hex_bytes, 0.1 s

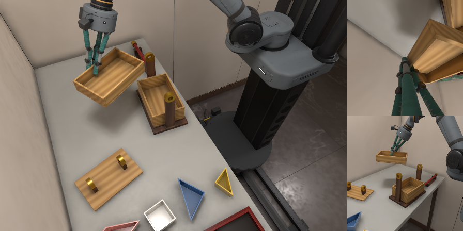R -269 589 623, -27 87 -40, 83 42 35, 12. Base. Camera 838, 0 81 59, 100 -1 0

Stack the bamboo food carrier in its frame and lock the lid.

79185E7A27C379A729FF5800800800
